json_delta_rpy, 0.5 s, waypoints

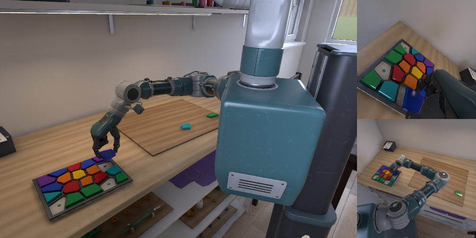R 495 -105 56, 0 -1 -100, 57 82 -1, 25, tips 15 19 124, 15 73 125, 7 45 63, -10 42 56, -22 42 51. Base. Camera 87 480 503, 23 -88 -42, -96 -27 2

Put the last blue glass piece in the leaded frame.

{"arm": {"position": {"x": -0.1, "y": 16.3, "z": -10.4}, "rotation": {"roll": 0.0, "pitch": 0.0, "yaw": 0.8}, "grip": 0.10, "thumb": {"thumb_x": 0.8, "thumb_y": 10.4, "thumb_z": -1.8}, "index": {"index_x": 0.8, "index_y": -9.3, "index_z": -1.6}, "middle": {"middle_x": 0.0, "middle_y": 0.0, "middle_z": -0.1}, "ring": {"ring_x": -0.1, "ring_y": 0.2, "ring_z": -0.1}, "little": {"little_x": 0.4, "little_y": 0.0, "little_z": -0.2}}}
